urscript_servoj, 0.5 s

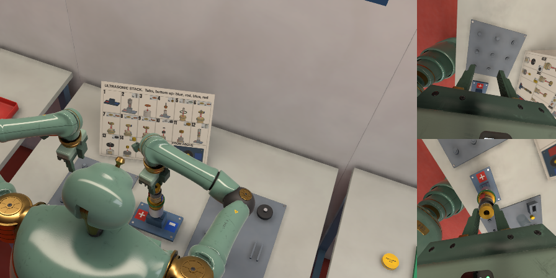R joints 81 13 -74 104 127 -133 -122, 406 -4 235, 0 0 -100, 98 -20 0, 31. L joints 89 64 -85 122 122 -110 3, 402 279 223, 0 0 -100, 100 -2 0, 50. Torso joints 338. Base. Camera -391 -360 1641, 59 15 -79, 33 -94 7
servoj([1.4205, 0.2206, -1.2969, 1.8103, 2.2103, -2.3166, -2.1380]) # right
rq_move(183) # right
servoj([1.5577, 1.1101, -1.4759, 2.1317, 2.1334, -1.9278, 0.0509]) # left
rq_move(139) # left
set_torso([0.338])
set_base([0.000, 0.000, 0.0000])

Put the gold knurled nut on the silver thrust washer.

servoj([1.5876, 0.2539, -1.4829, 1.8120, 2.1657, -2.0255, -1.1694]) # right
rq_move(197) # right
servoj([1.5592, 1.1102, -1.4756, 2.1314, 2.1351, -1.9289, 0.0512]) # left
set_base([0.000, 0.000, -0.0005])
